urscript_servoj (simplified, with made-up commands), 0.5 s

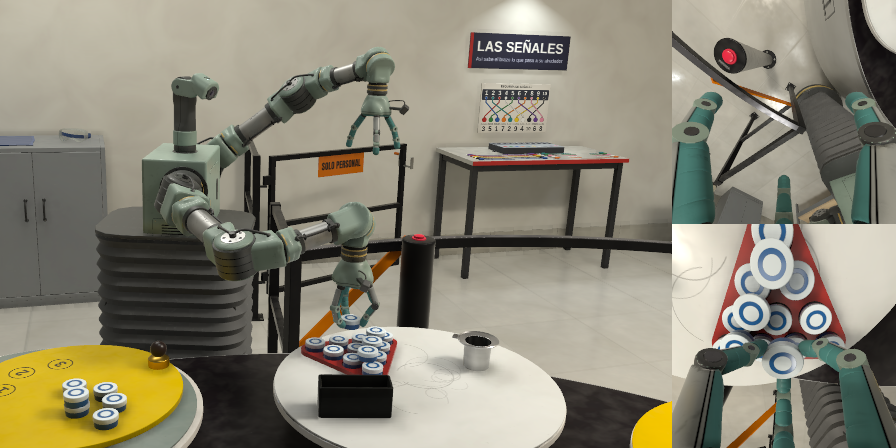R joints 71 63 -59 92 -146 130 -8, 486 -443 175, -1 0 -100, -97 25 1, 40, tips 0 -29 146, 23 13 146, -24 14 146. L joints 131 5 -117 40 -101 139 -111, 561 102 500, 0 0 -100, 0 -100 0, 142, tips 0 82 147, 71 -41 147, -71 -41 147. Torso joints 336. Base. Camera 394 -2067 837, 3 97 -26, 100 -2 4
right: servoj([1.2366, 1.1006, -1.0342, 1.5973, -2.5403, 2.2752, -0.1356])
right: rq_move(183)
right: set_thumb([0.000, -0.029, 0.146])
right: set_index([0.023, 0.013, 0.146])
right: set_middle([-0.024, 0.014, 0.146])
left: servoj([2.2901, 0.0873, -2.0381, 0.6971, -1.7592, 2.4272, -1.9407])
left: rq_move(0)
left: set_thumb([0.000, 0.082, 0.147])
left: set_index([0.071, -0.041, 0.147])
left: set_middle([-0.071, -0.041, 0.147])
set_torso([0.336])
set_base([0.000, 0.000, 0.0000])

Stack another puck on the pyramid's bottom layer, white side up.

right: servoj([1.2417, 1.0755, -1.0409, 1.5727, -2.5469, 2.2624, -0.1397])
right: rq_move(210)
right: set_thumb([0.000, -0.020, 0.143])
right: set_index([0.012, 0.006, 0.141])
right: set_middle([-0.012, 0.007, 0.141])
set_base([0.000, 0.000, -0.0002])
